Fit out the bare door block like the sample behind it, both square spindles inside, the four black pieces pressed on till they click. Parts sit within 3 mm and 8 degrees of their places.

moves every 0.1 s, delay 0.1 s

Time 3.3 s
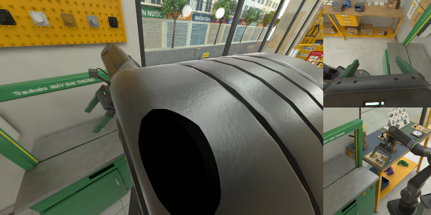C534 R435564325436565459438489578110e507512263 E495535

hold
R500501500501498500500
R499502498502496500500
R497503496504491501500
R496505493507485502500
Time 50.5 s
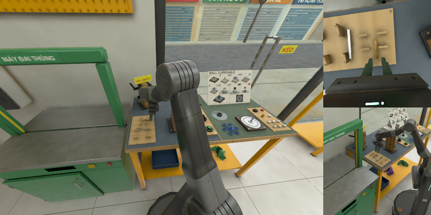C537 R479642399483599499493500600025e510531327 E547538

R500505499
R500501499
hold
hold
R501499500500500500475
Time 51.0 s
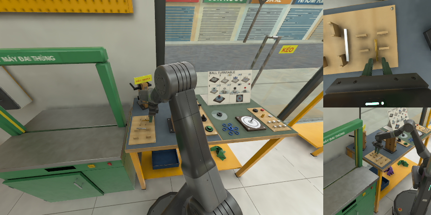C537 R479644399483599499493500600025e510531327 E547538

hold
hold
hold
hold
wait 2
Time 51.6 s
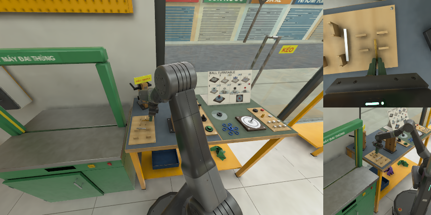C537 R479644399483599499493500600005e510531327 E547538

hold
R500494499
R500488499
R501483498500498500500
R503482498500495500500
R505485496500490500500
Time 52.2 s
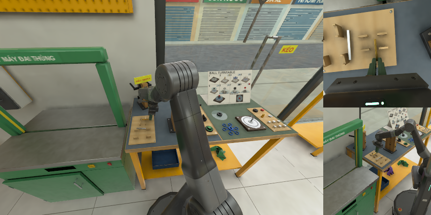C537 R479639399483599499491500600005e512529325 E547538

R507490494500485499500
R509492493501478498500
R511492492501472498500
R511492491500469498500
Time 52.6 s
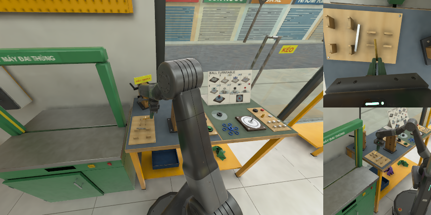C537 R482634397486599495464499593005e513527323 E547538

R511493491500467498500
R510493492500466498500
R509494492501466498500
R508494493501466499500
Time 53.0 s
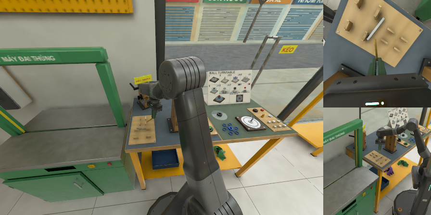C537 R486631393492599490423501564005e514526322 E547538

R508495494500466498500
R507496495500466498500
R506496495499465498500
R506496495499466498500
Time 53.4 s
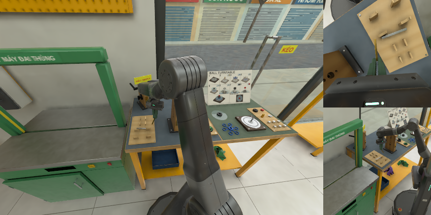C537 R489630391500599488402502518005e513526320 E547538

R506496496500466499500
R506496496499466499500
R506495497499466499500
R506496497499466499500
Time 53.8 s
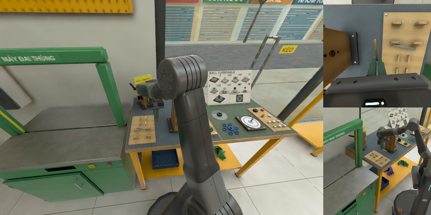C537 R492628390508599489406504466005e513525319 E547538

R507495497499466499500
R507495497498466499500
R507495496498466499500
R508495496498466499500
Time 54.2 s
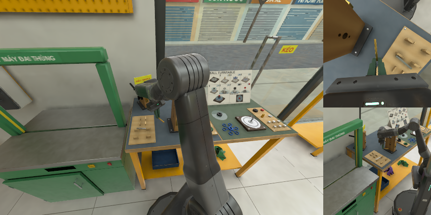C537 R494626389514599493435504424005e513523316 E547538

R509494495498466499500
R510494495498467499500
R510495494499469500500
R510495495499473500500
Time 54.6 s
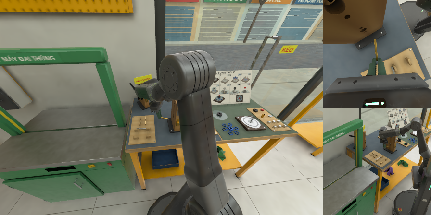C537 R498624387518598498481502402005e516520311 E547538

R509495495499479500500
R506497496499486500500
R504498497499491501500
hold
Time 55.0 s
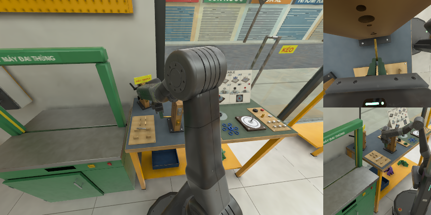C537 R501623385517598502509500400005e518519309 E547538

R502499499500499500500
hold
hold
R500499500
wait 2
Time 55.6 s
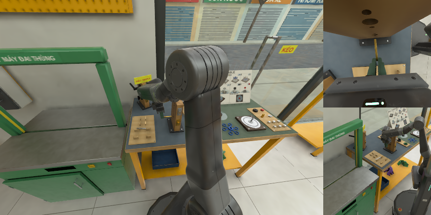C537 R501622385517599502511500401005e518518308 E547538

hold
R504500499
R508500500
R512499501
R514499501
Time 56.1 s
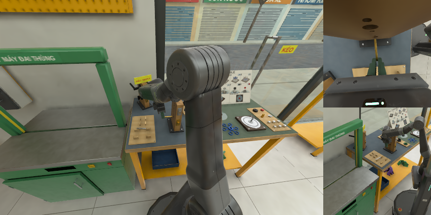C537 R504623385517599502511500401005e519518308 E547538

R518499501
R521500501
R522500502
R521499502
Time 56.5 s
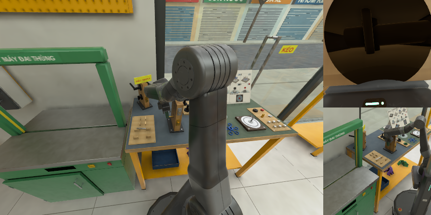C537 R512623386517599502511500401005e522517308 E547538

R516499501
R511499500
hold
hold
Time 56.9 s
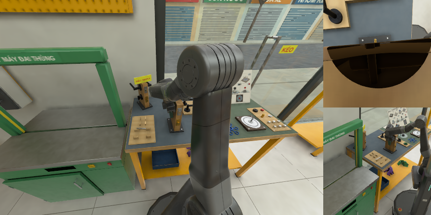C537 R517622387517599502511500401005e524517308 E547538

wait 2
R501500500500501500515
hold
R501499499
hold
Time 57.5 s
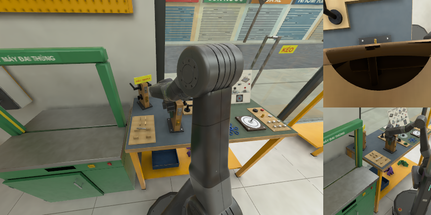C537 R517623387517599501510500401019e524517308 E547538

hold
hold
R497497499
R492493498
R485489497
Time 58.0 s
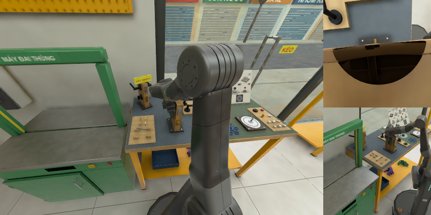C537 R516622386517599501510500401020e524517308 E547538

R480487497501500500506
R476492496501502500500
R473499495500503500500
R467507494500504500500
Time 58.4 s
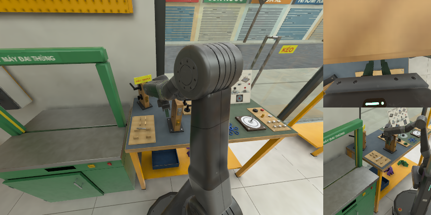C537 R507618385517598502508501400026e520517307 E547538

R460512492500505500500
R453517491499505500500
R450519491499504500500
R451520491500504501500
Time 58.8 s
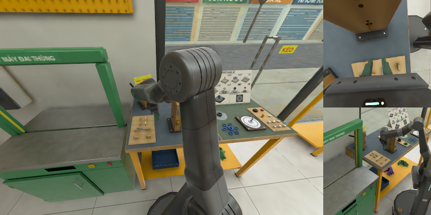C537 R488624382518598500502500400026e510521310 E547538

R453519491500503501500
R461516492500502501500
R469512494
R480507495501501501500
